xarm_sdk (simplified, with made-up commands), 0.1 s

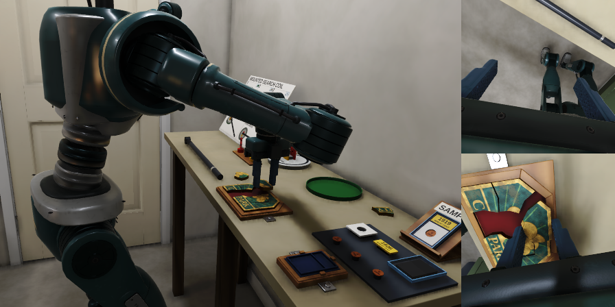R 387 -154 48, -1 0 -100, 99 -16 -1, 39. L 317 281 277, 1 1 -100, 0 -100 -1, 110. Base. Camera -212 -828 392, 56 78 -29, 82 -57 5
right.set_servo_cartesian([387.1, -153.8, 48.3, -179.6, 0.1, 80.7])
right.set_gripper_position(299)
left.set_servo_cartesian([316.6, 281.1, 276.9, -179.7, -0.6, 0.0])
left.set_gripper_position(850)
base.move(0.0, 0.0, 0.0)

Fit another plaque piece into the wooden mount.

right.set_servo_cartesian([384.5, -147.2, 43.3, -179.4, 0.2, 81.8])
right.set_gripper_position(253)
left.set_servo_cartesian([316.5, 280.9, 277.0, -179.7, -0.7, 0.0])
base.move(0.1, -0.2, 0.0)
